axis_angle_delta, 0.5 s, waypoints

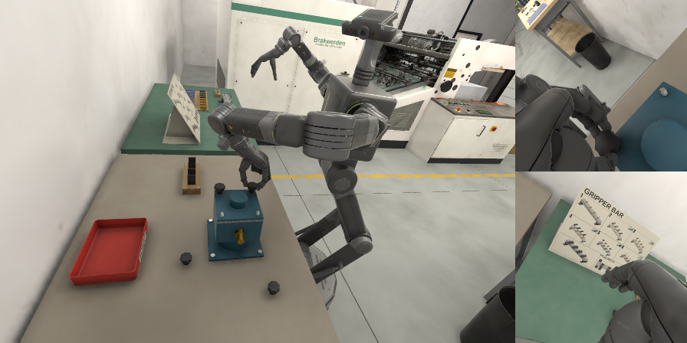R 332 -386 365, 0 0 -100, 100 0 0, 96, tips 15 -12 123, 21 106 124, 4 106 125, -13 107 122, -28 104 102. L 343 315 186, 0 1 -100, 100 -5 0, 24, tips 15 -27 124, 24 -66 125, 7 -66 125, -10 -40 61, -21 -39 55. Base. Camera 373 945 641, -5 -84 -54, -99 -2 13

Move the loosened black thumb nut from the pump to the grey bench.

right position: 0.0 0.1 0.0; rotation: -0.96 -0.27 -0.07 0.1
left position: 0.0 0.1 0.0; rotation: 0.00 0.00 1.00 66.8; gripper: 0.9; thumb: 0.2 -2.2 -0.7; index: -0.2 1.1 -0.3; middle: -0.1 1.0 -0.4; ring: 0.0 -0.1 -0.4; little: 0.0 -0.2 -0.3
base: 0.0 0.0 0.0
